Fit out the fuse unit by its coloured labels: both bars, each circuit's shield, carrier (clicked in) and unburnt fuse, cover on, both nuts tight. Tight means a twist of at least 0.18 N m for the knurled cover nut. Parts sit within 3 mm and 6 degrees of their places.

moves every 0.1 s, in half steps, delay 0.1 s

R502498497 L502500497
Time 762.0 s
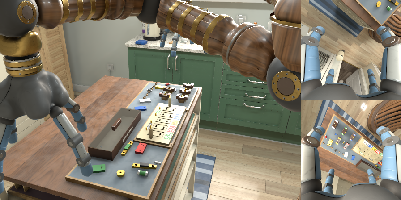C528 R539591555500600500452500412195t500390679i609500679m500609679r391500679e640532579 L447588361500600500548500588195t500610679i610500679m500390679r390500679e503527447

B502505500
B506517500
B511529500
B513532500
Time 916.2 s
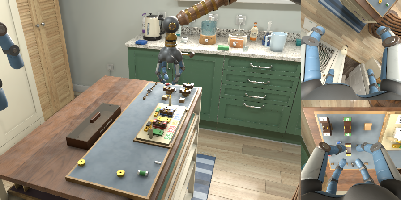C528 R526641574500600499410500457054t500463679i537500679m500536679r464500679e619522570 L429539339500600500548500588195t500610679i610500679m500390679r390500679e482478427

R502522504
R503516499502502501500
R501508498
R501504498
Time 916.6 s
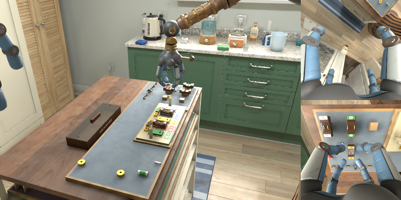C528 R526646576500600500410500457054t500463679i537500679m500536679r464500679e619525569 L429539339500600500548500588195t500610679i610500679m500390679r390500679e482478427

hold
hold
hold
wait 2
R501496494
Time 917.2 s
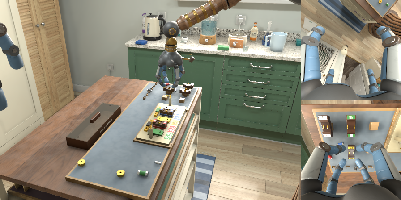C528 R526646576500600500410500457054t500463679i537500679m500536679r464500679e619526569 L429539339500600500548500588195t500610679i610500679m500390679r390500679e482478427

hold
R500496496
hold
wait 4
R498502499500498500500
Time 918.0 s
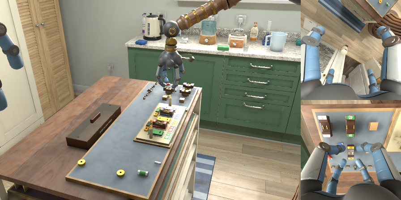C528 R526646576500600500410500457054t500463679i537500679m500536679r464500679e619526569 L429539339500600500548500588195t500610679i610500679m500390679r390500679e482478427

R496508500
R497516498
R499522497
R502520497
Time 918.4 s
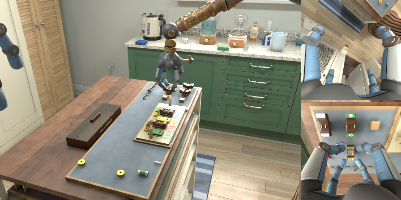C528 R525650576500600500410500457054t500463679i537500679m500536679r464500679e617529568 L429539339500600500548500588195t500610679i610500679m500390679r390500679e482478427

R502514497
hold
R499500497
hold
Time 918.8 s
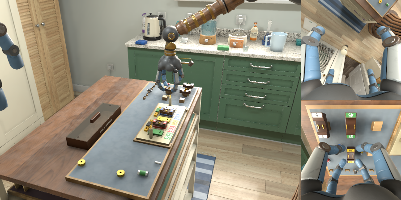C528 R525652576500600500410500457054t500463679i537500679m500536679r464500679e617530568 L429539339500600500548500588195t500610679i610500679m500390679r390500679e482478427

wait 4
Rt500505500i495500500m500496500r504500500
hold
Rt500505500m500496500r504500500
Rt500505500i495500500m500496500r505500500
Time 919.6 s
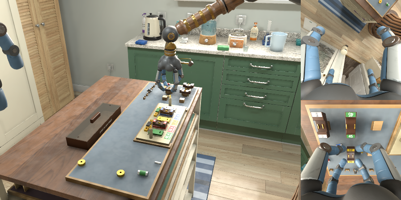C528 R525652576500600500410500457048t500467679i534500679m500534679r466500679e617530568 L429539339500600500548500588195t500610679i610500679m500390679r390500679e482478427

Rt500505500i495500500m500496500
Rt500505500i495500500m500496500r505500500
Rt500502499i498500499m500499499r501500499
Rt500505497i493500496m500494497r506500497
Rt500508496i488499494m500489495r511500495
